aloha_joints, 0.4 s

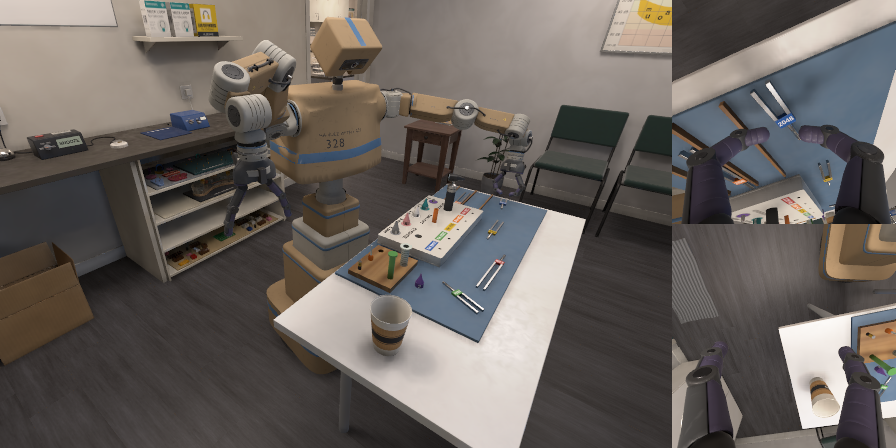R joints 138 14 124 67 65 57 99, 417 -526 252, 0 0 -100, 0 100 0, 126, tips 0 -74 146, 0 74 147. L joints 94 39 -139 19 -61 63 -99, 474 542 43, 13 -28 -95, 99 -6 15, 30, tips 0 24 130, 0 -23 131. Torso joints 383. Base. Camera 1064 -828 634, -68 55 -49, 62 78 2
[1.635, 0.687, -2.424, 0.326, -1.059, 1.100, -1.730, 0.24, 0.000, 0.024, 0.130, 0.000, -0.023, 0.131, 2.415, 0.244, 2.162, 1.176, 1.133, 0.991, 1.734, 1.00, 0.000, -0.074, 0.146, 0.000, 0.074, 0.147, 0.383, 0.000, 0.000, 0.000]

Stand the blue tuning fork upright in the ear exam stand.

[1.604, 0.738, -2.396, 0.324, -0.928, 1.233, -1.174, 0.24, 0.000, 0.024, 0.130, 0.000, -0.023, 0.130, 2.415, 0.244, 2.163, 1.175, 1.133, 0.992, 1.734, 1.00, 0.000, -0.074, 0.146, 0.000, 0.074, 0.147, 0.383, 0.000, 0.000, 0.000]
